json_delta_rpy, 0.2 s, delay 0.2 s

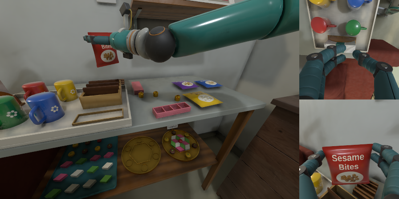R 608 140 216, 65 75 10, 75 -66 5, 92, tips 0 -58 145, 12 52 146, -12 52 147. L 419 401 206, 1 0 -100, -97 -24 -1, 13, tips 0 16 146, 12 -14 147, -12 -14 147. Base. Head -2 28. Camera 191 -3 192, 88 -3 -47, -3 -100 0

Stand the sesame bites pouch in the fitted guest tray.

{"right": {"position": {"x": 3.4, "y": 7.9, "z": -13.6}, "rotation": {"roll": -0.6, "pitch": 4.2, "yaw": -10.4}, "grip": 0.62}}
